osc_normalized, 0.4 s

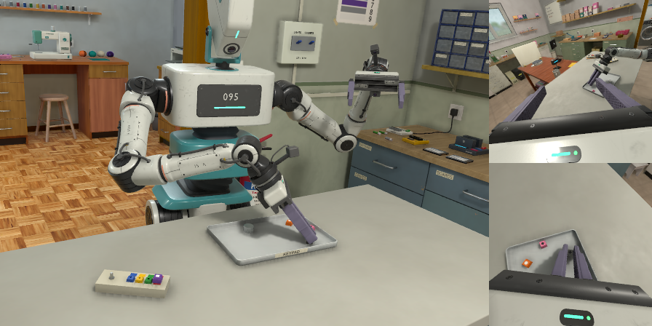R 558 55 25, 27 59 -77, 91 -41 0, 15. L 358 361 308, 76 -58 -30, -62 -78 -6, 128. Base. Camera 1401 -536 518, -86 41 -30, 41 91 7

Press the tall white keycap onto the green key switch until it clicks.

[0.035, -0.189, 0.276, 0.000, 0.000, 0.000, 1.00, 0.000, 0.000, 0.000, 0.000, 0.000, 0.000, -1.00, 0.000, 0.000, 0.000]
